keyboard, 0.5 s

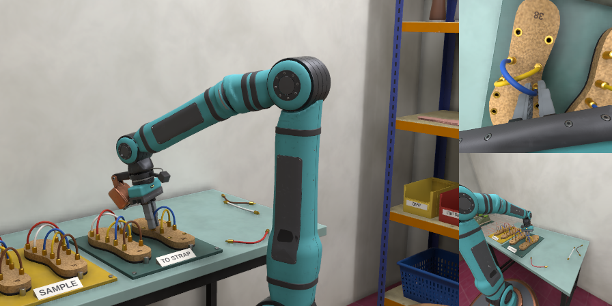R -213 572 1691, 22 97 -7, -37 1 -93, 10. Camera 627, 0 21 98, 100 -1 0

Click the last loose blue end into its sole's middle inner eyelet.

> f6 x10
